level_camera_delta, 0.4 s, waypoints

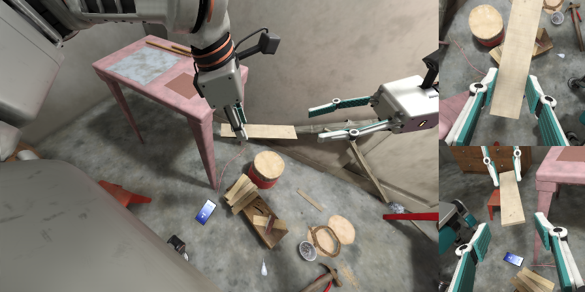R 248 274 236, -91 42 3, 4 0 100, 68. L 56 293 243, 34 94 -1, -3 0 -100, 43. Camera 1039, 0 85 53, 100 0 0

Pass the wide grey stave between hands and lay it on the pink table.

R446525501500500500495 L500500500500500500490
